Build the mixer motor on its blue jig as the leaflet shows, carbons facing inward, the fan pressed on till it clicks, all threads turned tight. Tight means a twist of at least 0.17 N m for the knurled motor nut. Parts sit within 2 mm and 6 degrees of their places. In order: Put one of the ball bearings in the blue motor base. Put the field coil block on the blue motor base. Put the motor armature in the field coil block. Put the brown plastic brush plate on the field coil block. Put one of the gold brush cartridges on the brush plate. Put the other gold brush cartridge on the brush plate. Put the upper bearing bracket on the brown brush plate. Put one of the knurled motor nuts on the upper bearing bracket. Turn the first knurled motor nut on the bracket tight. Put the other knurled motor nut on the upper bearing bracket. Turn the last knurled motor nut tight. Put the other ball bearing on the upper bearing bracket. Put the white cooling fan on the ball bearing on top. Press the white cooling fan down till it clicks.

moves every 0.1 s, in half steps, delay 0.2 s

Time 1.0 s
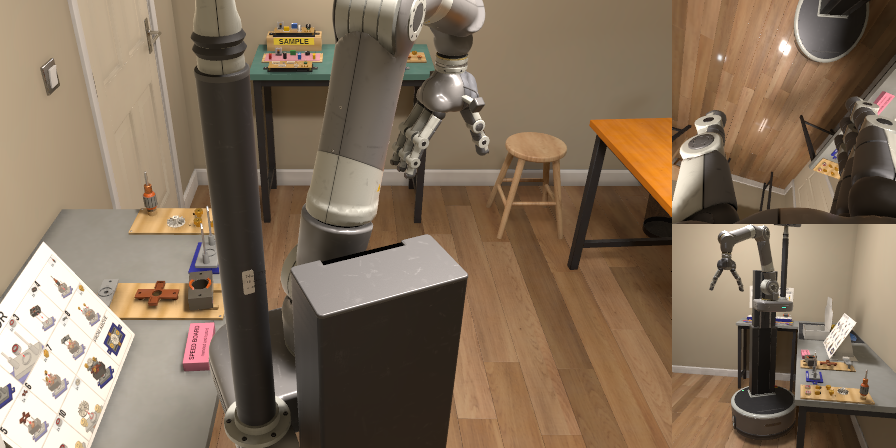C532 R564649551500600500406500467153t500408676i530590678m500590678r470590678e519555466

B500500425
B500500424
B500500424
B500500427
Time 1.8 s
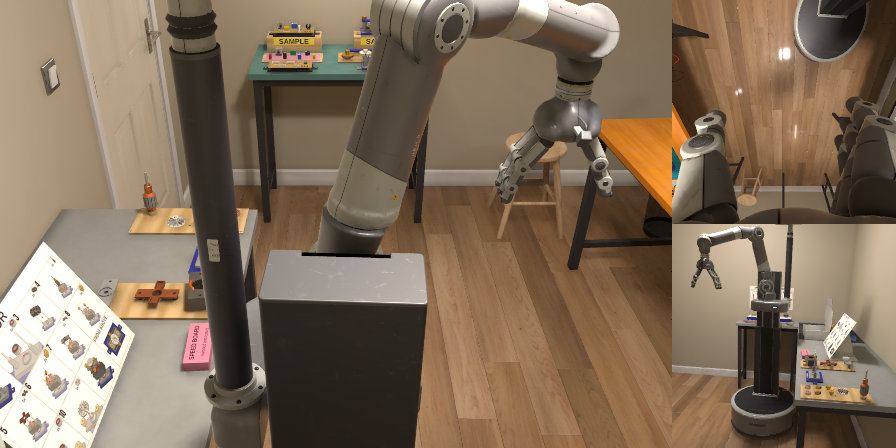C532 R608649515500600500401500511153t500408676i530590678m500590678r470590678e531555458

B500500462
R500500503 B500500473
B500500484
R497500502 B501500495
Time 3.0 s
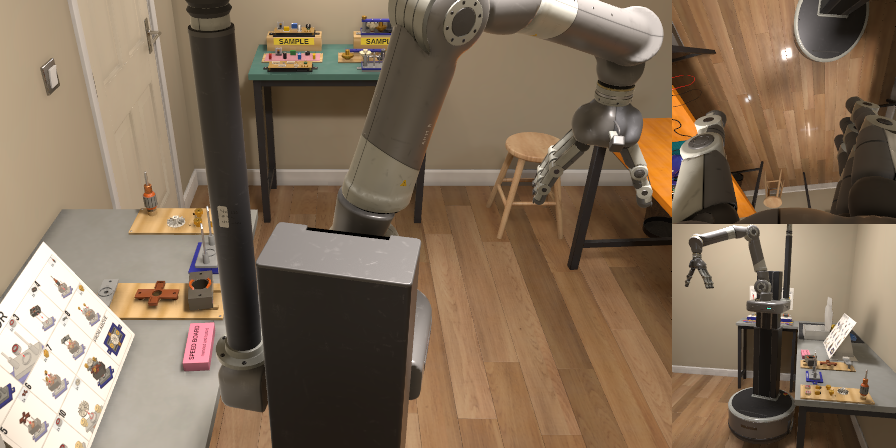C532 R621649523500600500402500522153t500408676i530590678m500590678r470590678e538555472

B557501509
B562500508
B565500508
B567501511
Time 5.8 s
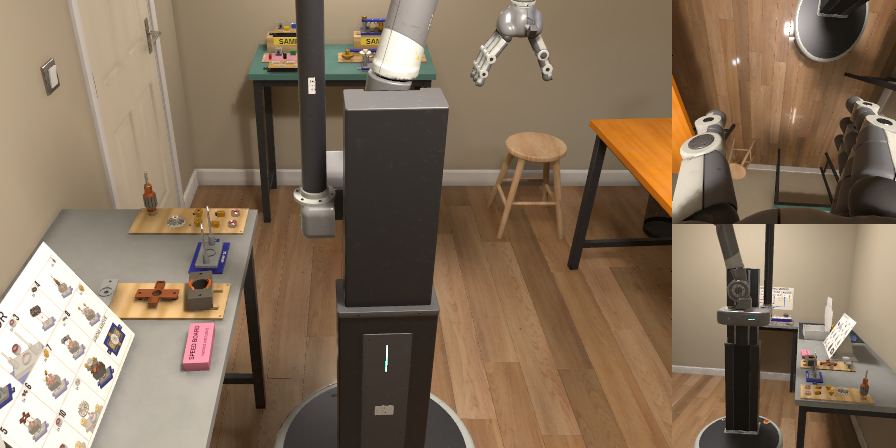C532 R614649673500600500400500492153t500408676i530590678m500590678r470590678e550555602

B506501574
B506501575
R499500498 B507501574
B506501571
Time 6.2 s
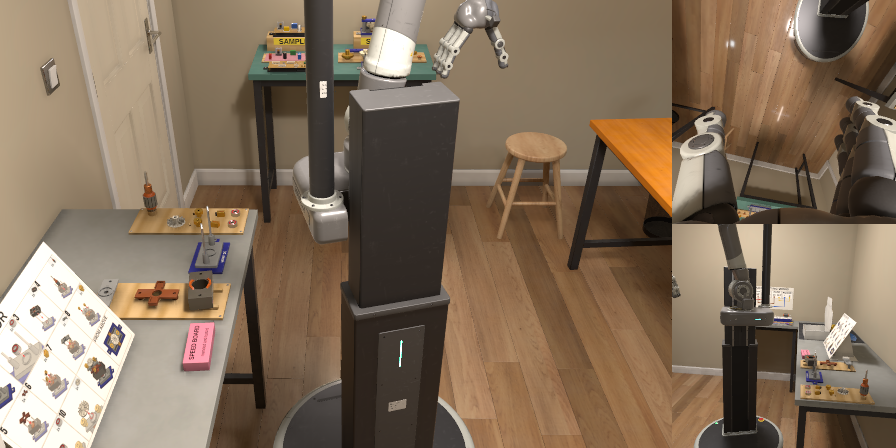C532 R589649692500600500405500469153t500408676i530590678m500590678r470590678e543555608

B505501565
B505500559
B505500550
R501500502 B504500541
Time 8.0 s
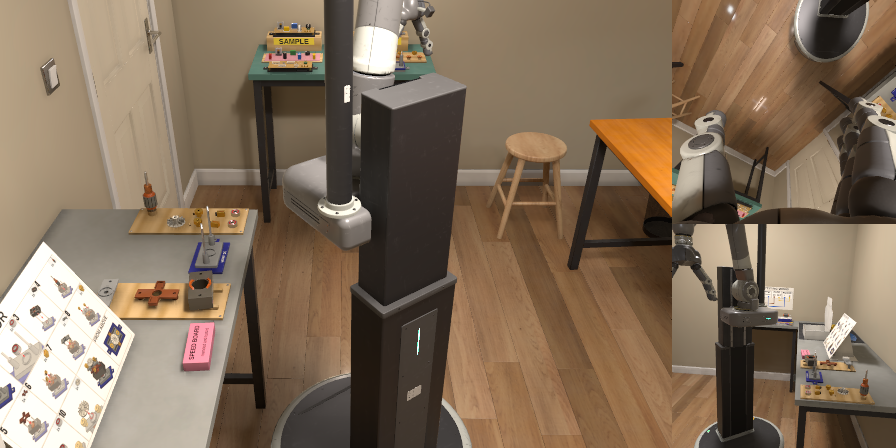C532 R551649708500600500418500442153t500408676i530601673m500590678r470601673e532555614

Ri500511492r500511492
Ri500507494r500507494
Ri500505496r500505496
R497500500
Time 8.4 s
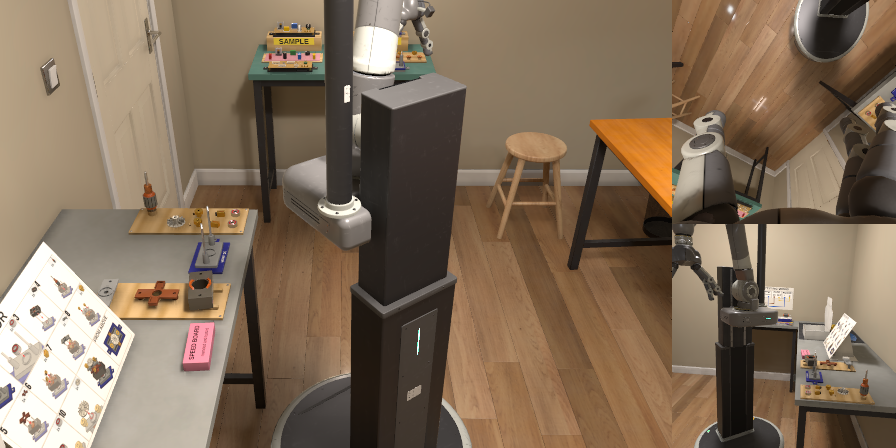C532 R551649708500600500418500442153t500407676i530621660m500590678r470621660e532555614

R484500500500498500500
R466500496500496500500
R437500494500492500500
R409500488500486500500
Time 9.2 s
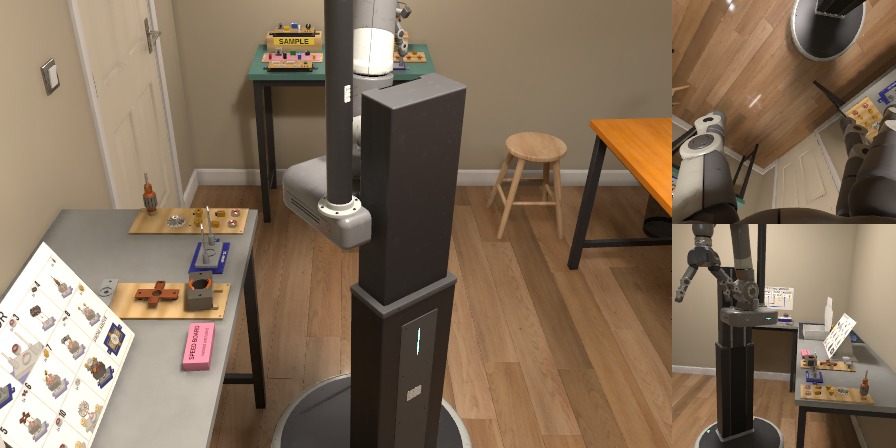C532 R527649704500600500426500433153t500407676i530625657m500590678r470625657e523553608

R360508443498476501500
R362510436500476503500
R368514431500476503500
R371514424498474501500
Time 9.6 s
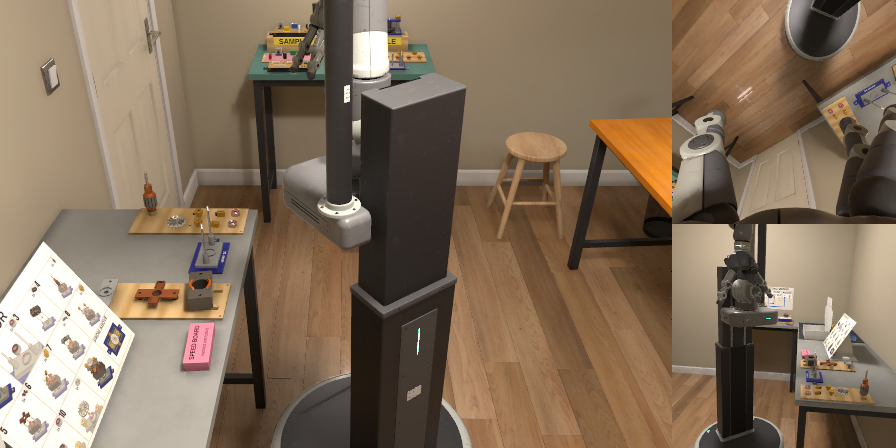C532 R491651691501600501441501419153t500407676i530625657m500590678r470625657e515552600

R373516420498474501500e480500475
R377518419500474503500
R380522414500474503500
R383522407498474501500
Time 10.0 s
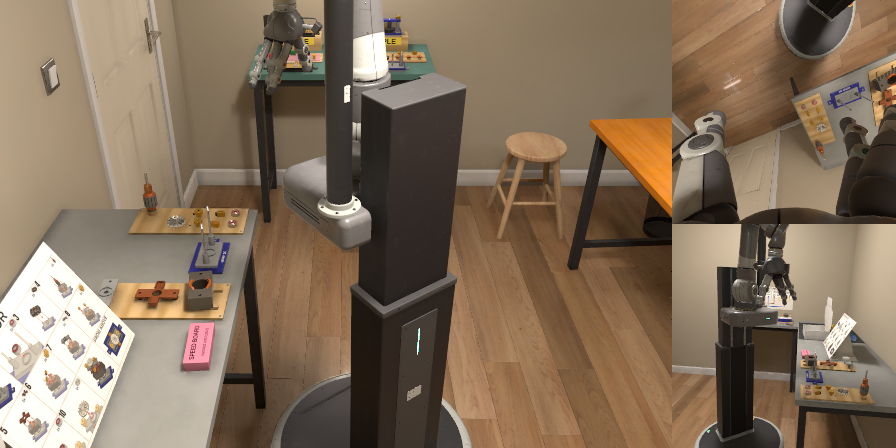C532 R466654676501600501456501410153t500407676i530625657m500590678r470625657e511552594

R389524405498476501500
R393526404498476504500
R403524403498478504500
R413524406498480501500e496510582
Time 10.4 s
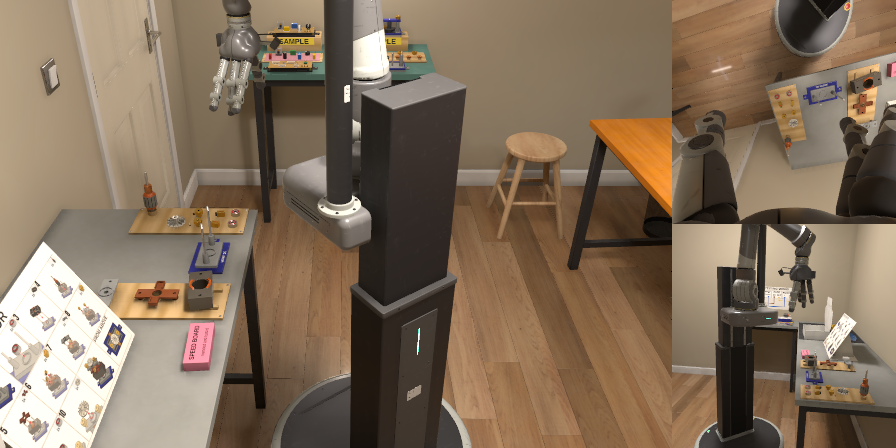C532 R437660652501600501476501403153t500407676i530625657m500590678r470625657e512553601

R421524407498480501500e484516586
R427524408498480504500
R438522412498482504500
R452518423498486501500
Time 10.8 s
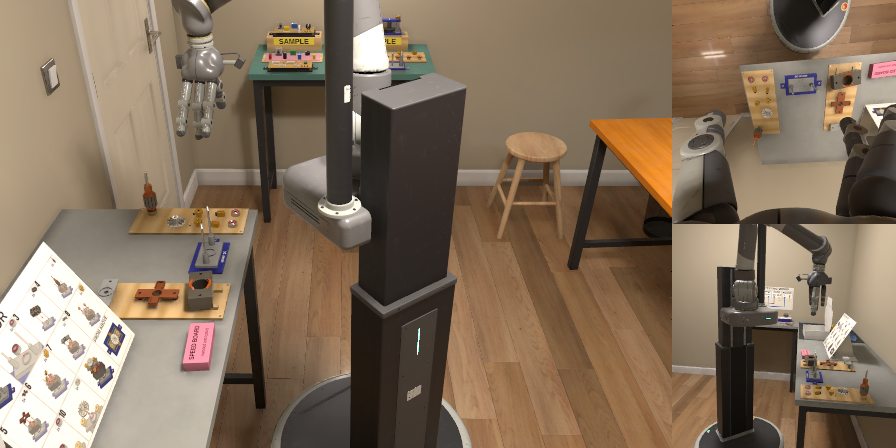C532 R421665633501600500489500401153t500407676i530625657m500590678r470625657e508556617

R468514446498492501500
R481508467498494501500
R492504483
R498500494
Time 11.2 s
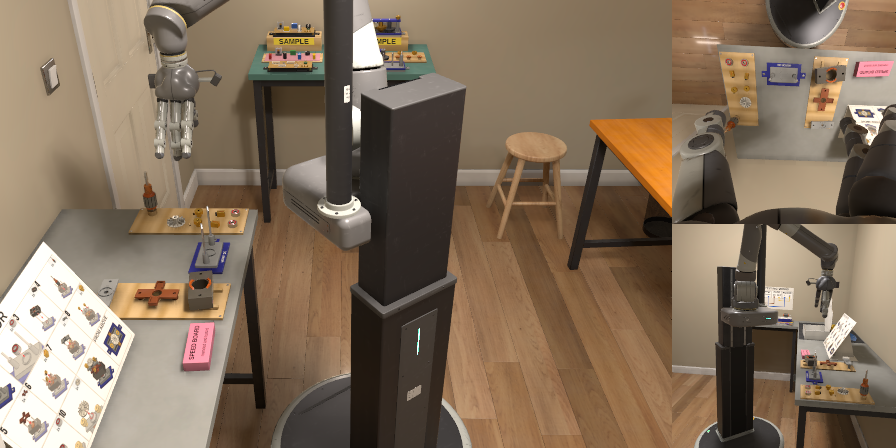C532 R411669617501600500499500400153t500407676i530625657m500590678r470625657e501559623

R500500500
hold
hold
R501500502t500501500m500499500
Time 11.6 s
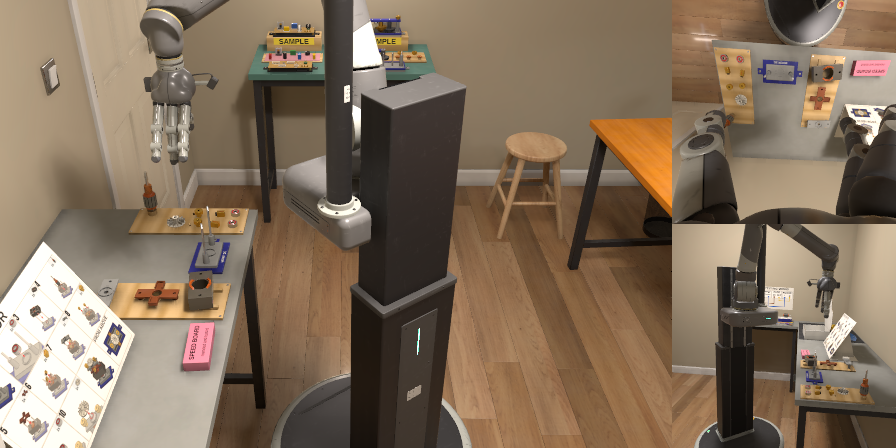C532 R411669617500600500500500400153t500407676i530625657m500590678r470625657e501559623

R502502509t500509500m500491500
R505508519501502502500t500512500m500488500
R511530537500506500500t500511499m500489499
R517554553500510500500t500509499m500490499
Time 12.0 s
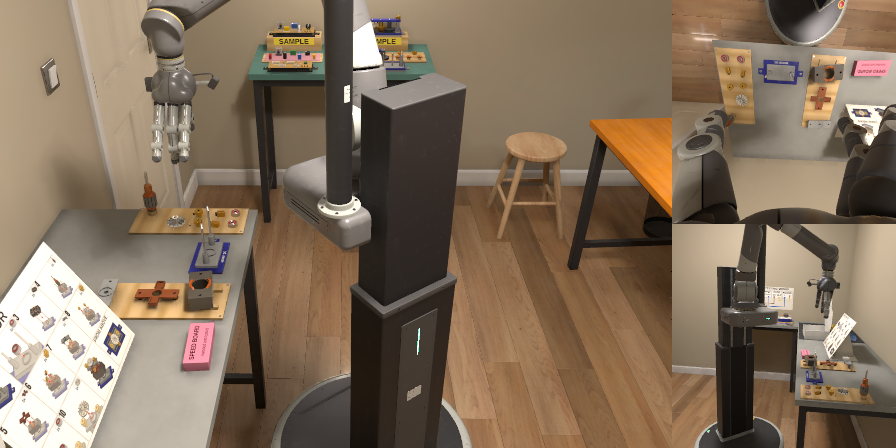C532 R412670619500600500499500400143t500415677i530625657m500582679r470625657e501559623

R519572569500512500500t500507500m500489500
R523580577500514500500t500507500m500488500
R524584575500514500500t500507500m500488500
R524584575501514502500t500507500m500488500
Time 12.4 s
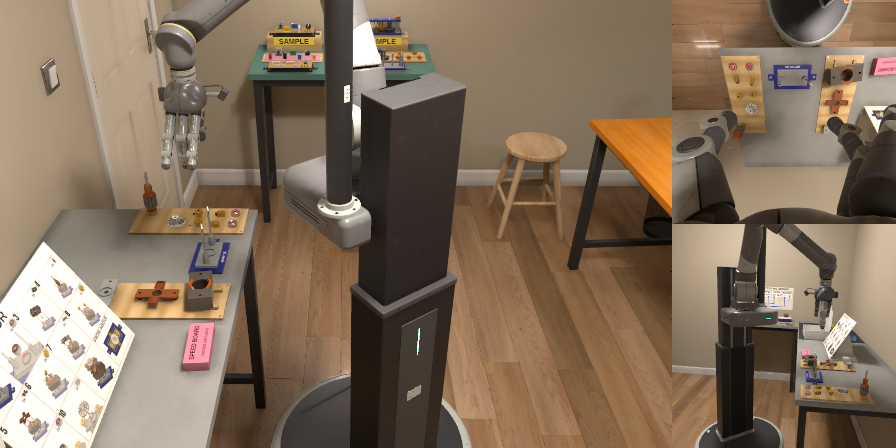C532 R416687635501600499488499401117t500426676i530625657m500566678r470625657e499563633

R523586577501514502500t500507499m500488500
R524586578501514502500t500508499m500488500
R524584578501514502500t500509500m500488498
R523584577501514502500t500509500m500488492
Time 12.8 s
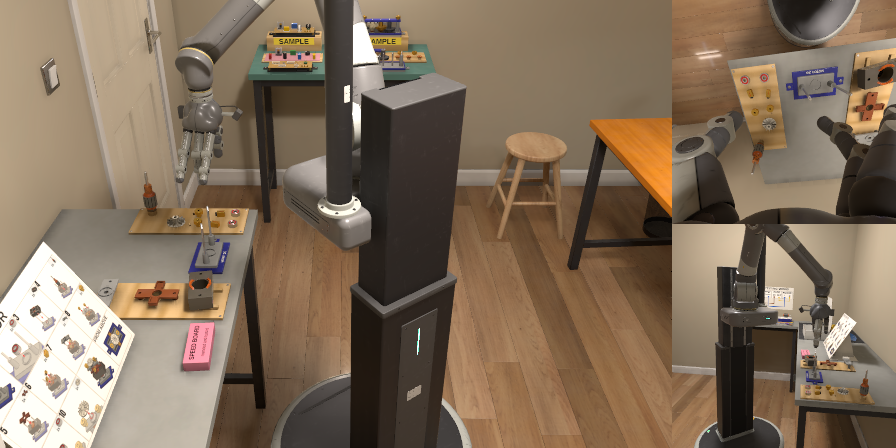C532 R421704650500600499479499402097t500433676i530625657m500553678r470625657e495570645

R522590572503512500500t500510500m500488487e485552558
R519594566503512500500t500510500m500488485e481556556
R516598559501510502500t500510500m500489490
R513600548501508502500t500510497m500496495
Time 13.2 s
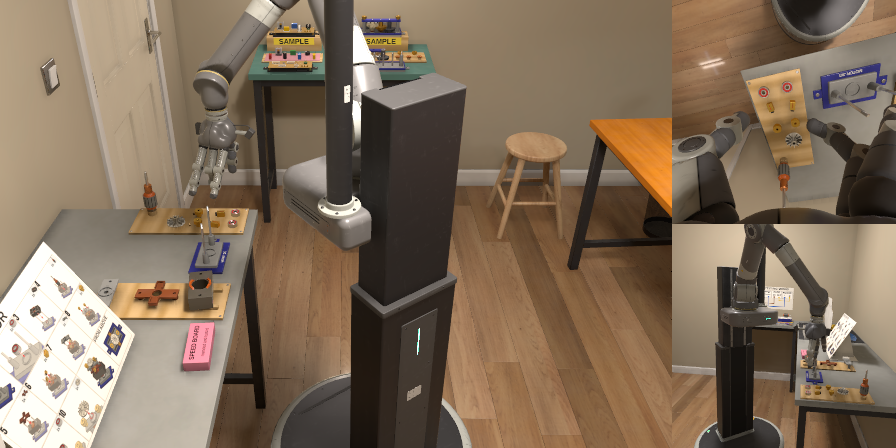C532 R426724666500600499469500405070t500443676i530625657m500537665r470625657e492582658

R508592532501506502500t500512490m500497498
R504578518t500512486m500498499
R501554507t500512485
R500530503503500500500t500510491m500499500
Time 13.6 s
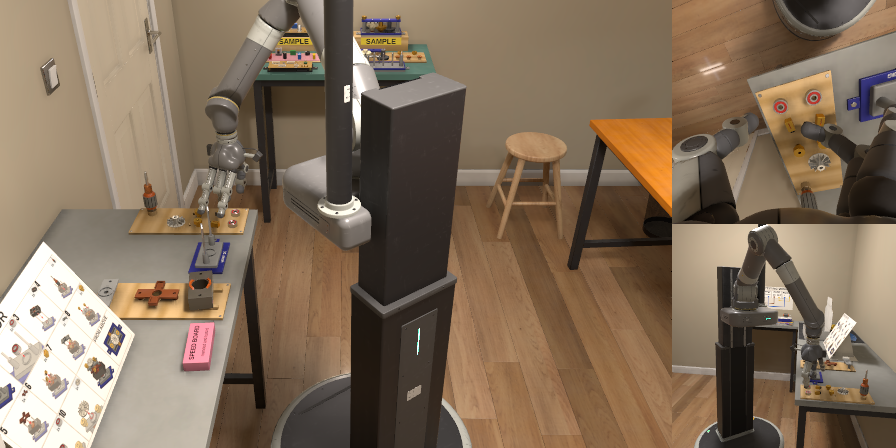C532 R428745674500600499465499406050t500458668i530625657m500531660r470625657e485596667

R500512500t500506501i500497503m500489496r500497503
Rt500495505i500499500m500499500r500499500
Rt500499499
Rt500500496i500501499m500505502r500501499
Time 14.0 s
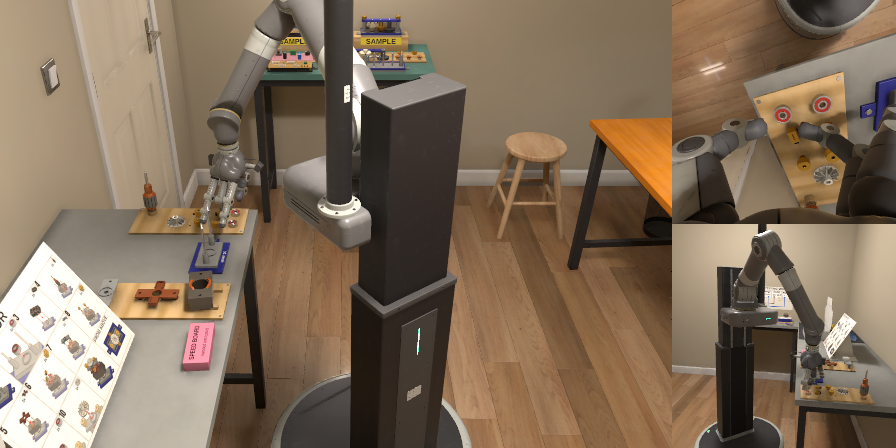C532 R428749674500600500465500406035t500466662i530624658m500525658r470624658e483598668

Rt500503496
R500500500
Rt500505498i500503497m500495498r500503497
Rt500502500i500503497m500501500r500503497
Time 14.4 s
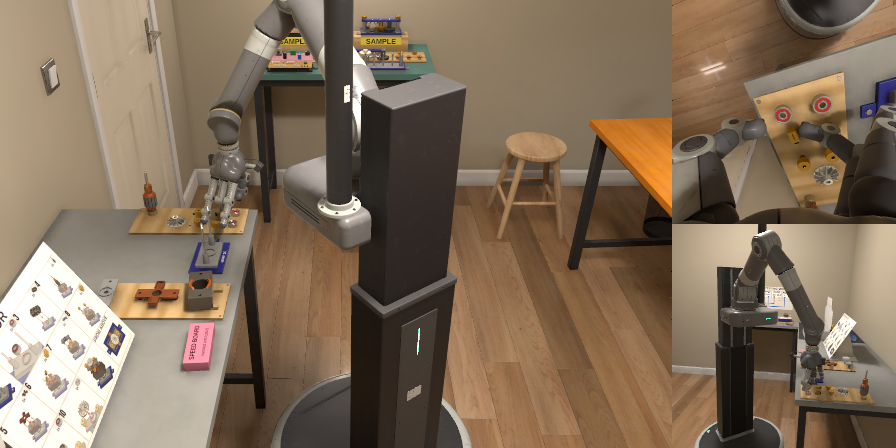C532 R428749674500600500465500406039t500467658i530623659m500529660r470623659e483598668

Rt500505500i500502498m500497500r500502498
R500506500t500504500m500496501
R501514502t500504500m500496501
R501524502t500504500m500495500
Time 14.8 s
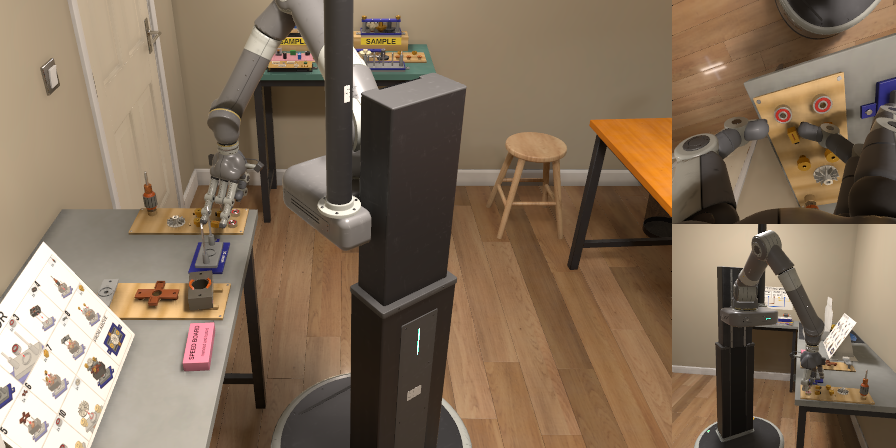C532 R428750674500600500465500406032t500471658i530622660m500526660r470622660e483598668

R502528499m500495500
R502522499t500503500m500495500
R500514500t500503500m500495500
Rt500504500m500495500
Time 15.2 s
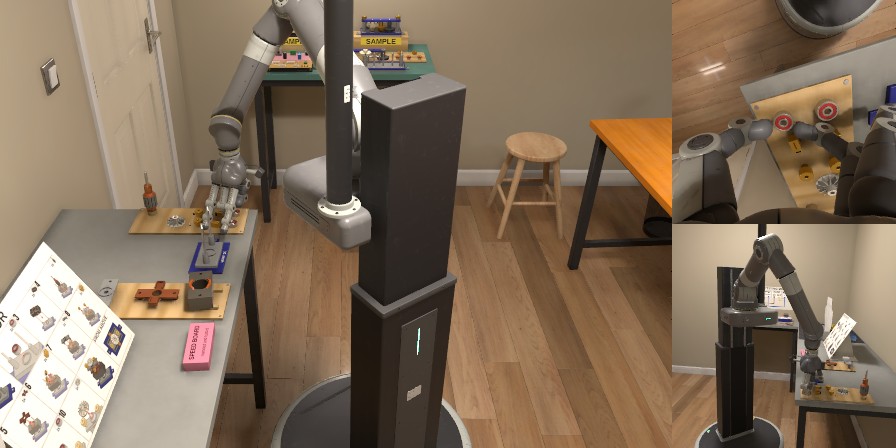C532 R428755674500600500465500406022t500474658i530622660m500520660r470622660e480602669

Rt500501500m500501500
Rt500502498i500502498m500495498r500502498
Ri500500499r500500499
Rt500503498i500499500m500494497r500499500
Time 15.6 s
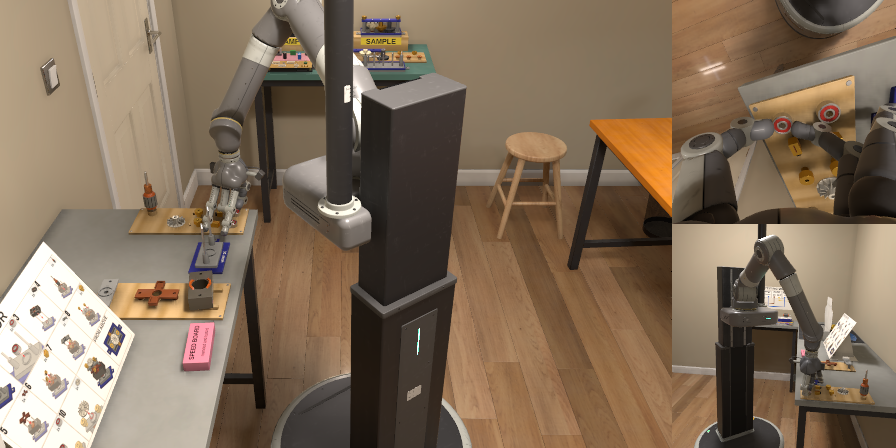C532 R428756674500600500465500406020t500476658i530621660m500519660r470621660e480602669

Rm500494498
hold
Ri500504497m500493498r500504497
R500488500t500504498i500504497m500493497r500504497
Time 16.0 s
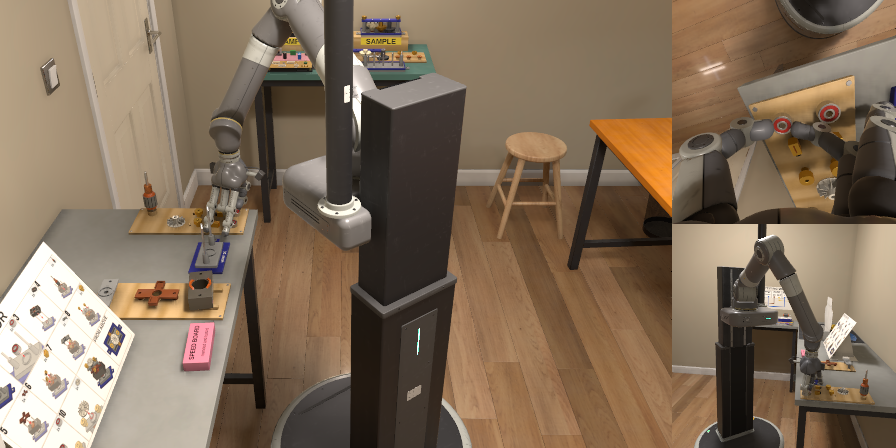C532 R428756674500600500465500406020t500475658i530616665m500518660r470616665e480602669

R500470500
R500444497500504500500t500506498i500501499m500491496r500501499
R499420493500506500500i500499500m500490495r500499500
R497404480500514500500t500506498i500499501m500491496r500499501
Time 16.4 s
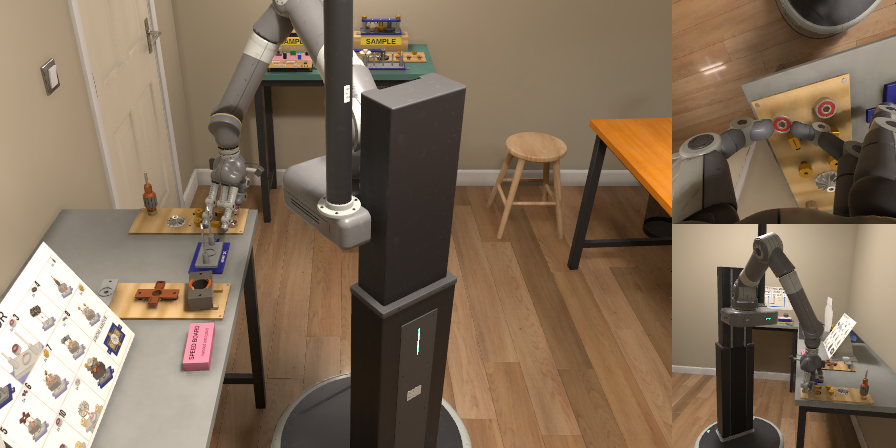C532 R428749674500600500464500407017t500476658i530619662m500516659r470619662e483597667

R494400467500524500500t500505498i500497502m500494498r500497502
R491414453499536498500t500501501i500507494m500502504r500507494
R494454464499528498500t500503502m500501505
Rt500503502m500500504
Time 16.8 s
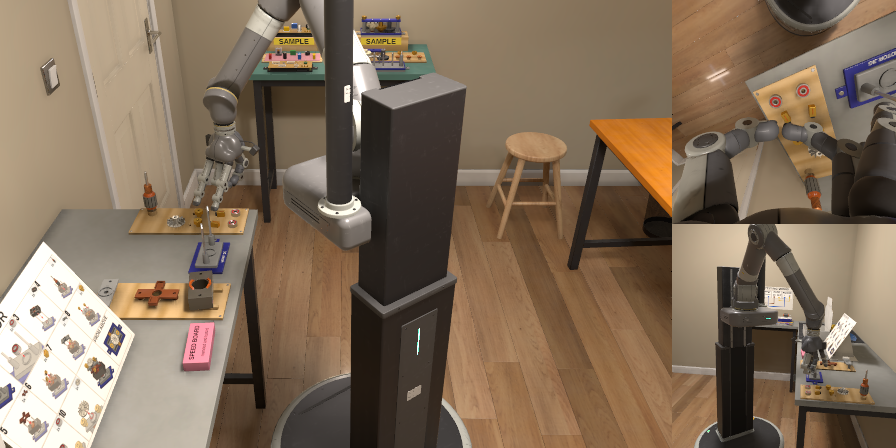C532 R427727666499600501445500416003t500482656i530620661m500508658r470620661e489582657

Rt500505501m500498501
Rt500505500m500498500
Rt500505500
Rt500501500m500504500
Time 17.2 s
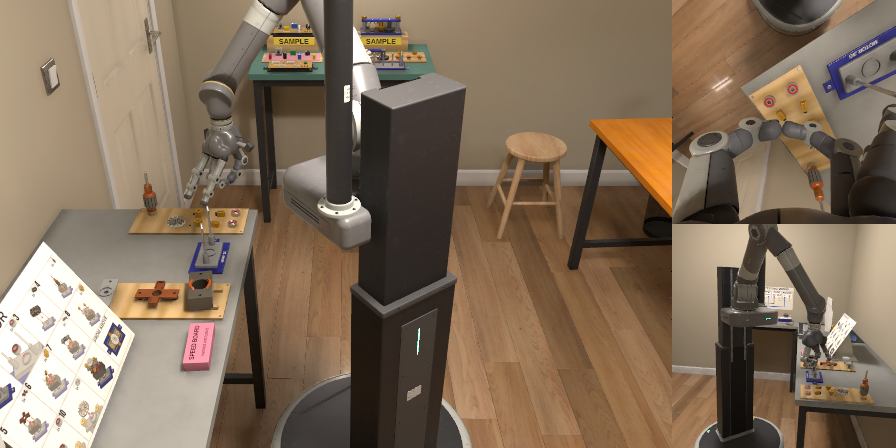C532 R427727666500600500444500417000t500486658i530624657m500508660r470624657e489581656

R501504504t500491501m500512500
R502510509500496500500t500482500m500520499
R504534518500492500500t500482501m500518500
R507564528500488500500
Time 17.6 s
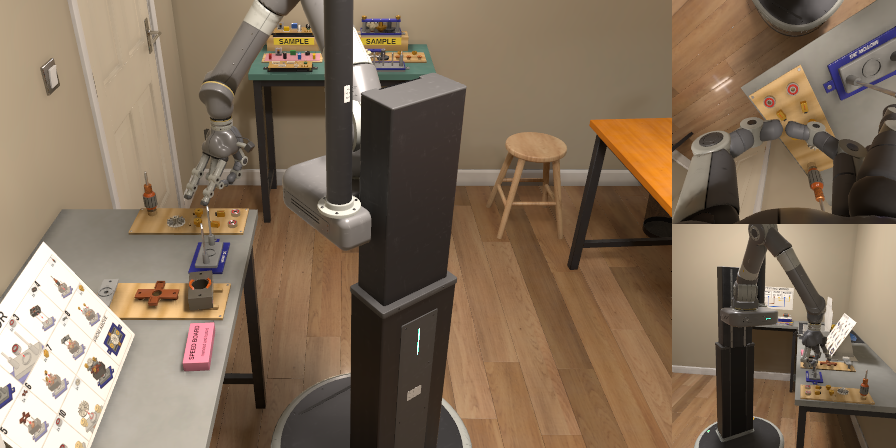C532 R427729667500600500446500416022t500477658i530625657m500522660r470625657e488582656

R506578531500488500500
R505578529500488500500t500497500
R505562519500490500500t500499499
R503540510
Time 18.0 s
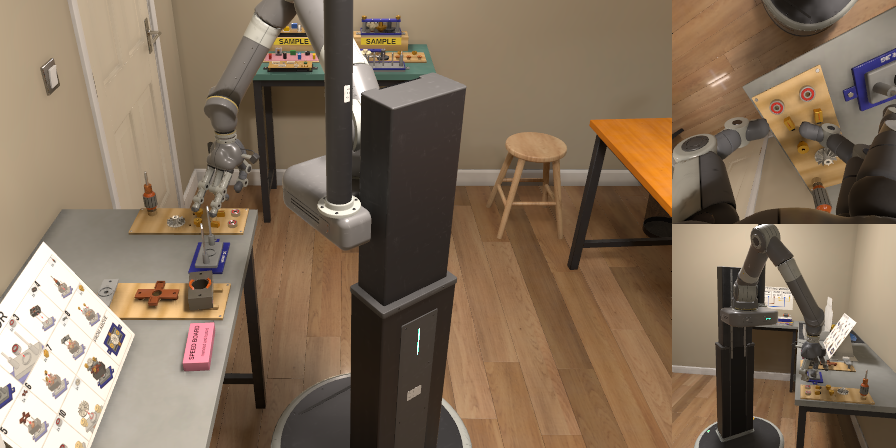C532 R428744673500600500453500412038t500469659i530625657m500530660r470625657e484593665

R501518504501498502500
hold
hold
R501500502
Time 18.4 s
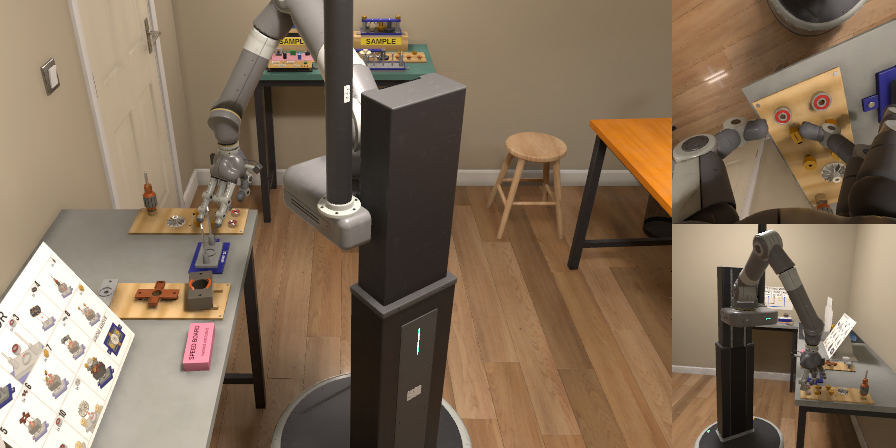C532 R429749674500600500455500411038t500468658i530625657m500530660r470625657e482597667

hold
R500500500
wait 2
R500506500t500502500m500498500
R500514500m500497499
R500524500t500508497i500495504m500488495r500495504
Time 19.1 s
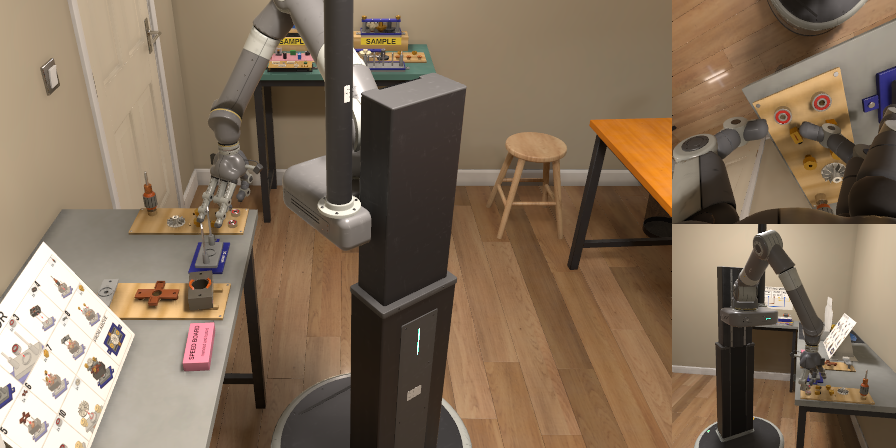C532 R429750674500600500455500411038t500469658i530625657m500529660r470625657e481597667

R500528500t500501500i500499500m500498499r500499500
R500524500t500507498i500496503m500490496r500496503
R500514500t500500502i500503497m500502503r500503497
R500506500t500502499i500501500m500494499r500501500
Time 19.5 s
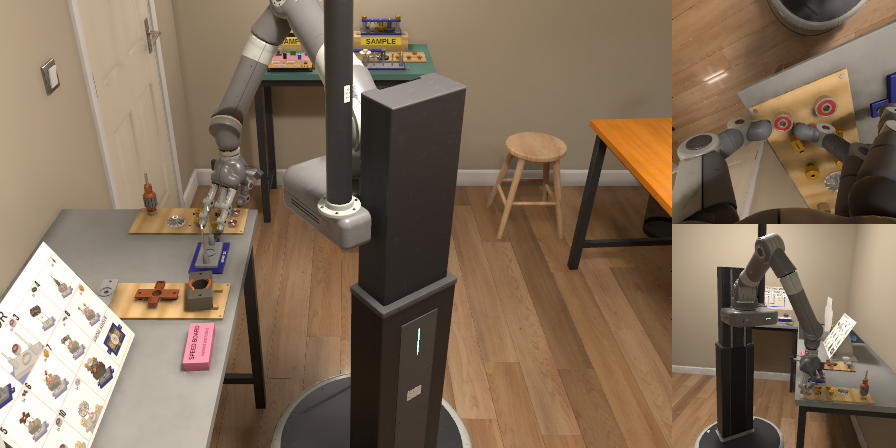C532 R429756674500600500455500411023t500474657i530621659m500521657r470621659e479601668

Rt500499501i500503498m500504503r500503498
hold
hold
R500500500i500502498r500502498
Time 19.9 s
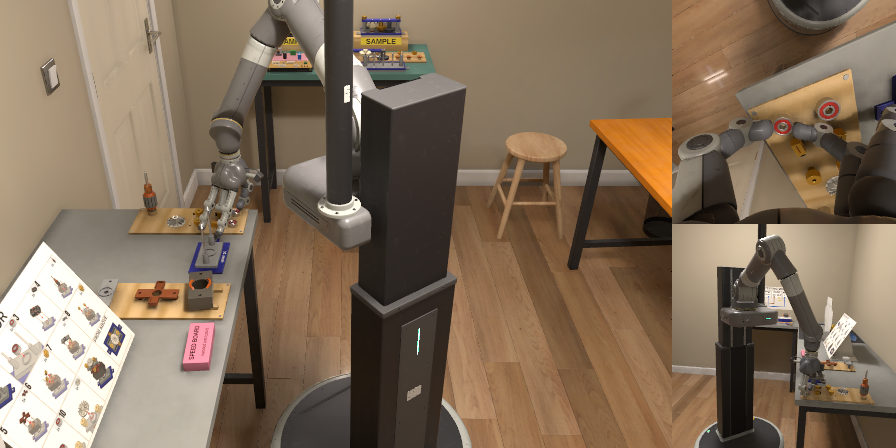C532 R429756674500600500455500411026t500474657i530623658m500523660r470623658e478602668

R500502500m500501500
R500506500
R500510500
R500510500
